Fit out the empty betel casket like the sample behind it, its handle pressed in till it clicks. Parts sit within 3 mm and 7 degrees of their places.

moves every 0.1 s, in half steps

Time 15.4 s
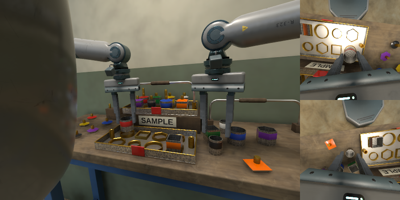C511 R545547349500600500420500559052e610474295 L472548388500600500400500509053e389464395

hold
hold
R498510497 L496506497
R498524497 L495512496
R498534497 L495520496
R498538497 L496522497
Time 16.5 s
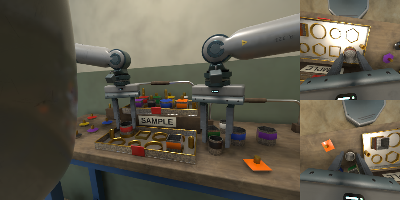C511 R545555349500600500420500559052e609478295 L472554388500600500400500509053e389467396

hold
R499498498501500502460 L499500498500500500510
R499498498501500502460
R499498498500500500462
hold
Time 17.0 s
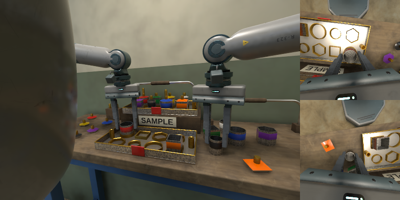C511 R545555349499600500420500559036e610478294 L472554387500600500400500509063e389468396

R496494497 L497494499
R495478498 L497472499
R493458499 L491448500502502499500
R483436503e497466515 L463428504502506499500
R469422506 L431424511500512500497
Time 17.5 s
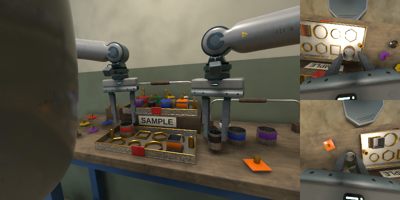C511 R544549349500600500420500559036e609476295 L470546388500600501401500511063e387464395

R446422510 L395438517500516500500
R425428514500500500500 L371458524500518500500e378474479
R409444518 L357480527500518500500e364486470
R402458520 L353490527499518503500
R395474522 L352500525499520503500
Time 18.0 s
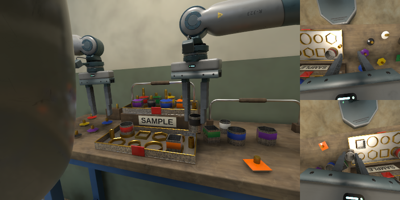C511 R529537353500600500420500560036e604469309 L444540393501600500403500523060e362459391

R393482521 L352504525499520503500
R391492522e431492602 L353506527500520500500
R391496522 L353508527500518500500e373514436
R391502522 L354508526500518500500e379510430
R393506521 L354506526501518502500e386506426
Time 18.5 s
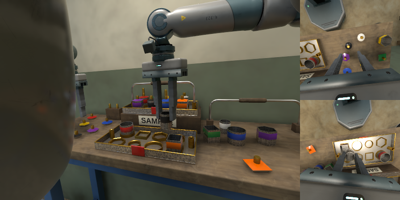C511 R507536358500600500420500560036e589467330 L415541399501600500407501536060e335461379

R393514521 L354510526501518502500e393512422
R395518522 L355508528501518502500e401514420
R400524521 L359510526501518502500e413514422
R408532519 L364512523501518502500
R428542515 L381514521501516502500
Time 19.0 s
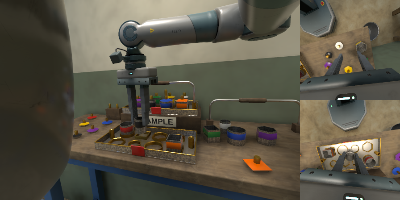C511 R487541362500600499420500560036e572469346 L386544405501600500412501548060e315464362

R448546509 L400516517501514502500
R471542505 L431518511
R487530501 L459516505501506502500
R496518500 L480510502
hold
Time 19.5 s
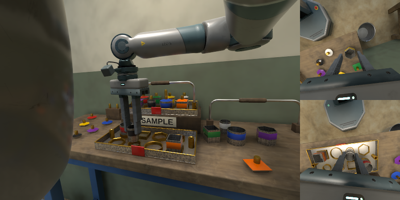C511 R481548363500600500420500560036e565475350 L374547407500600500415500553060e308467355

R501502497
hold
hold
L503498498
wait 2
R503498498 L505498497
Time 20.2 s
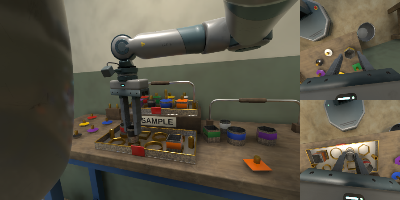C511 R481548363500600500420500559036e565475350 L374548407500600501415500553060e308467355

L505496497
hold
L503496498
hold
hold
R501506497502500499500 L502510499
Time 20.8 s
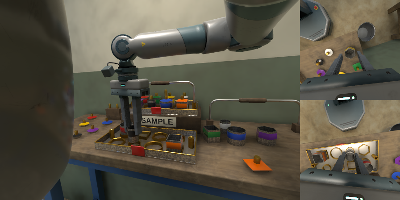C511 R482548363500600500420500559036e565475350 L375547407500600501415500553060e308467355

R501514497 L502522499498500501500
R503522496 L503534498
R501524497 L503536496
R501522497 L503532496
R501520497 L501524497
